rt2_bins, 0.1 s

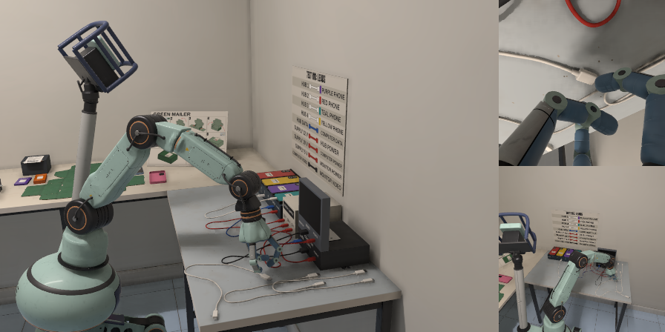R 471 -362 29, 12 -20 -97, 51 -83 24, 35, tips 0 29 103, 21 12 133, -21 12 133. Base. Camera 170 -1496 710, 22 93 -30, 97 -24 -2

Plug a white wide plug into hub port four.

0 129 128 122 128 128 128 192 128 128 128 128 128 128 128 128 128 128 128 128
